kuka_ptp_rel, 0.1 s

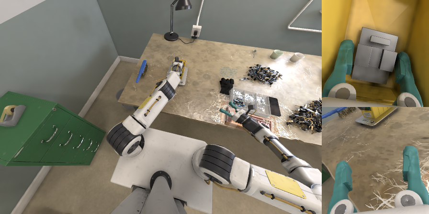R joints 107 76 62 118 20 42 55, 411 -301 131, 66 73 -19, 74 -67 -1, 72. L joints -27 82 -42 38 -135 -38 1, 719 51 42, 53 0 -85, 0 -100 0, 57. Torso joints 592. Camera 6 14 715, 46 12 -88, 24 -97 0

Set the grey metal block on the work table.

L: PTP_REL {A1 0.08, A2 0.20, A3 -0.14, A4 -0.38, A5 -0.09, A6 -0.22, A7 0.26}
L: GRIP(16.8)
